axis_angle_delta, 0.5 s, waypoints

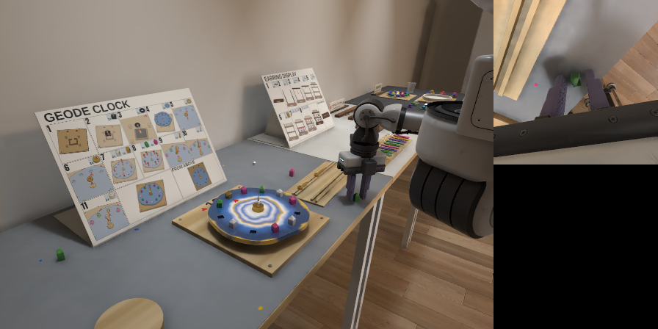R 531 -248 21, 0 -1 -100, -48 -88 1, 28. Base. Camera 127 479 426, 71 -59 -38, -64 -77 1

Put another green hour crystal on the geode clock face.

position: 0.0 0.0 0.0; gripper: 0.1
base: 0.0 0.0 0.0
